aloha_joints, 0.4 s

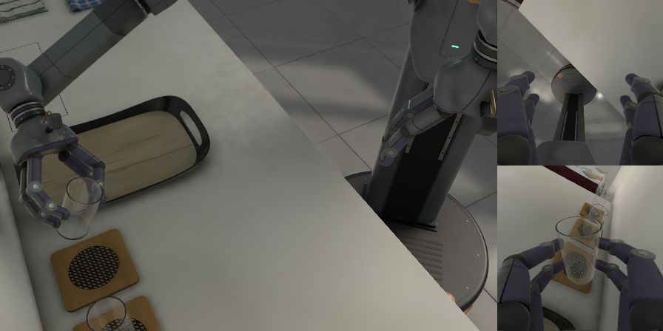R joints 36 87 -64 54 -13 77 137, 581 -656 135, 53 67 -52, 84 -42 34, 52, tips 22 -36 175, 22 35 175, -22 36 175, -22 -37 175. L joints 109 25 -88 100 -71 97 -14, 448 -66 313, 0 0 -100, 0 -100 0, 151, tips 22 88 176, 22 -88 176, -22 -88 176, -22 88 176. Torso joints 559. Camera 992 -209 828, -64 -19 -74, -29 96 0
[1.896, 0.430, -1.530, 1.737, -1.248, 1.691, -0.237, 1.00, 0.022, 0.088, 0.176, 0.022, -0.088, 0.176, -0.022, -0.088, 0.176, -0.022, 0.088, 0.176, 0.627, 1.526, -1.120, 0.948, -0.222, 1.338, 2.389, 0.35, 0.022, -0.036, 0.175, 0.022, 0.035, 0.175, -0.022, 0.036, 0.175, -0.022, -0.037, 0.175, 0.559]

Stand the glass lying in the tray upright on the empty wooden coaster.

[1.896, 0.429, -1.530, 1.737, -1.248, 1.692, -0.237, 1.00, 0.022, 0.088, 0.176, 0.022, -0.088, 0.176, -0.022, -0.088, 0.176, -0.022, 0.088, 0.176, 0.543, 1.495, -1.153, 1.001, 0.054, 1.235, 2.476, 0.25, 0.022, -0.008, 0.166, 0.022, -0.005, 0.159, -0.022, -0.006, 0.159, -0.022, 0.004, 0.160, 0.559]
